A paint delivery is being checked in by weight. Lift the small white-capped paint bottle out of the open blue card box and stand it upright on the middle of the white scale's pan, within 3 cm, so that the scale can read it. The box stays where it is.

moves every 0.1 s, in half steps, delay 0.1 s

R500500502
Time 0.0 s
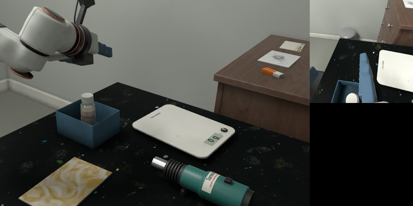C527 R474561436539543581591471471096e391514401

R500500500500506502500
R499502496499514506500
R497508493499524508500
R497512493498532510500
R494514497500534512500
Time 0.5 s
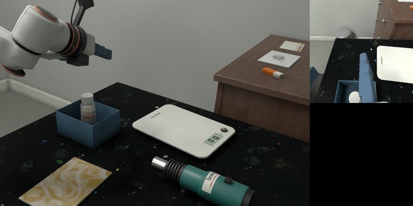C527 R474562434550546573587476456096e386509398

R494518501500534514460
R492522501500534514460
R489522502502536514460
R488522502502536512500
R486520500500536512474
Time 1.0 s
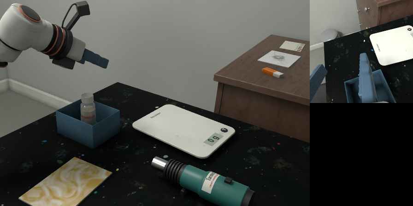C527 R472568434565553555569488429056e379506396

R484518497500534512500
R483518495500534512500
R485516494500536510500
R483514493500536510500
R481512491500536510500e471512516
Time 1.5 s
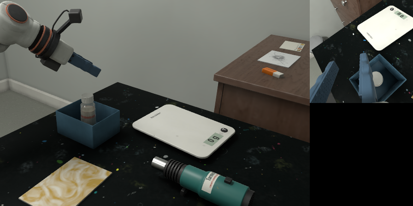C527 R467573432574560531542494410050e370508400

R482508489499536508500
R482506487501536508500
R480506487501536508500
R478508486501538508500
R476506484501538506500
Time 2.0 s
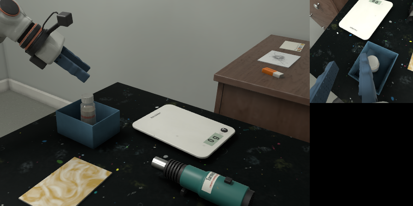C527 R462575428575565507512497401050e363512405

R476506484503536507500
R474510484503536507500
R472512485503536507500
R469512489503534507500
R473512492503530507500
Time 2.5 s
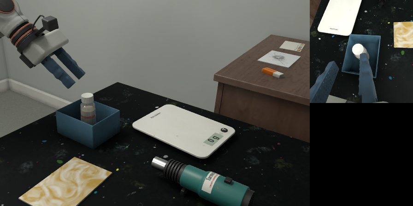C527 R454577423569570484478499403050e355519417

R479512493503524507500
R486508496501514504500
hold
hold
hold
hold
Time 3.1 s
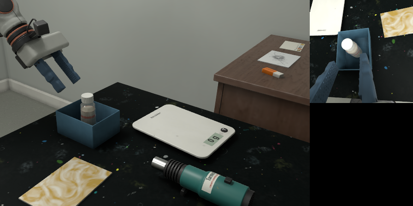C527 R450579422564573475463500407050e352522424

hold
R501500504
hold
R501500504
hold
R502500502
R504502501
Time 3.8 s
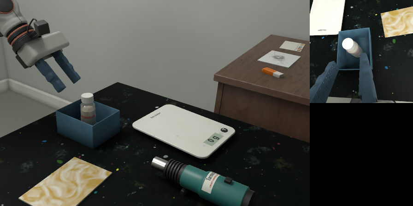C527 R450579422564573475464500407050e352522425

R516512499
R529524495
R540536490
R544544489
R542542493
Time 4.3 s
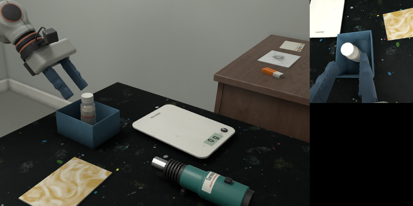C527 R457586420564573475463500407050e360528427

R533532495
R522522500
R514514502
hold
R502500502
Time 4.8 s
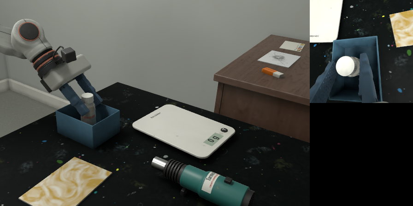C527 R464593419564573475463500407050e366532430

R500500502
R500500502500500500460
R500500502500500500460
R500500502500500500460
R500500502498500500466
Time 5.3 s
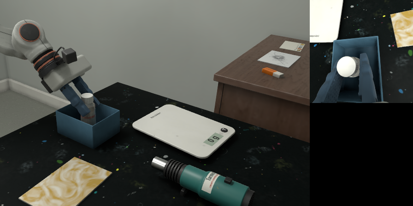C527 R464593419564573475464500407034e366532430

hold
R502500502500500500500
hold
hold
R500480502
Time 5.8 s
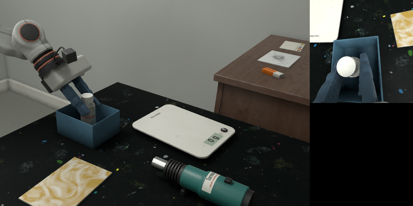C527 R464593419564573475464500407034e366532430

R502456502
R504432501
R506420501
R512432504
R517450505
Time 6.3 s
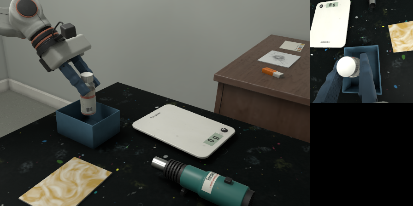C527 R465578419564573476464500407034e364528423

R515472505
hold
hold
hold
hold
hold
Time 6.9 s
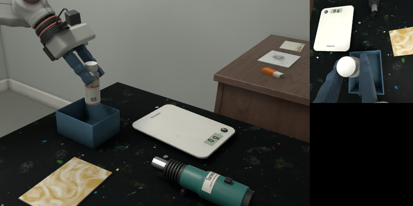C527 R467573419564573475464500407034e367527420

R500500500
hold
hold
hold
R523498506500498500500
R549498510500496500500
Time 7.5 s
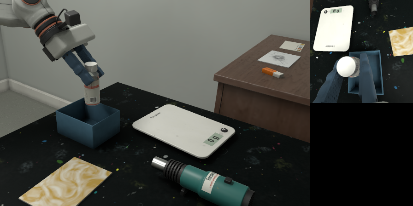C527 R467573419564573475464500407034e367527420

R575500512500494500500
R591500515500490500500
R597498516500490500500
R599498516502490498500
R599500516502490498500
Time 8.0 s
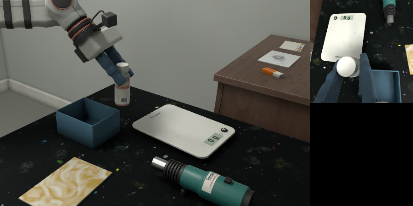C527 R490573422565573479470499405034e390535431

R599504516500490498500
R595516515500488500500
R589530514500488500500
R567542513500490498500
R543550509500492498500
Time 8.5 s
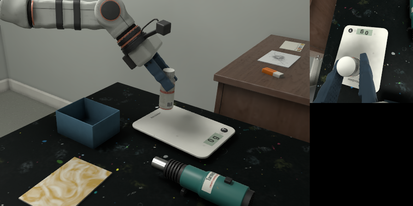C527 R517579425567573486480499402034e415532442

R521544505
R506534503
R496522501
R496512501
R496506499
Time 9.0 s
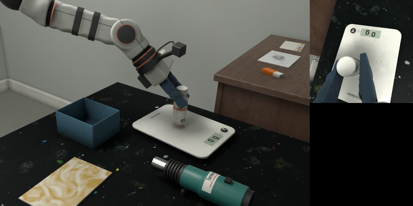C527 R521589426568573488482500402034e421529445

hold
hold
hold
R498500502500500500530
hold
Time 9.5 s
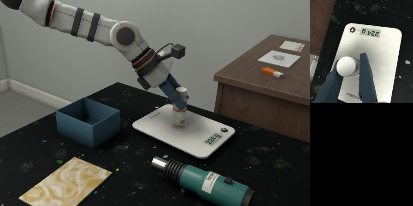C527 R521589426568573488482500402034e421529445

hold
hold
hold
hold
R496494499
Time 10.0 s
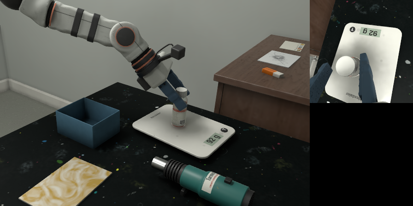C527 R521590426568573488482500402064e421529445

R489488494
R475476492
R458458497
R444442505
R436432510
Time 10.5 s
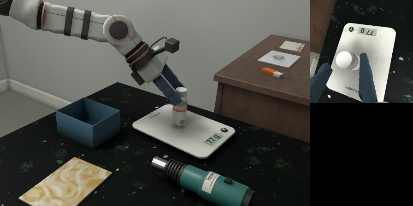C527 R515583425568573488482500402064e409534439

R438436510
R452450508
R473470506
R489488502
hold
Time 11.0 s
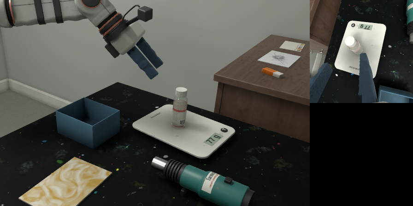C527 R502570427568572488483500402064e398535433

hold
hold
hold
hold
hold
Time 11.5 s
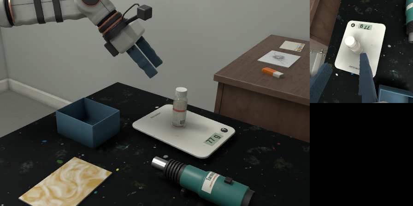C527 R502570427568573488482500402064e398535433

hold
hold
hold
hold
hold
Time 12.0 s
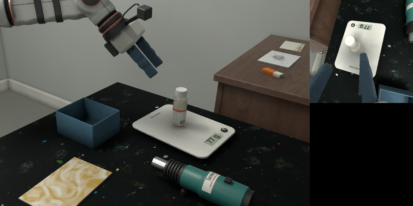C527 R502570427568573488482500402064e398535433

done
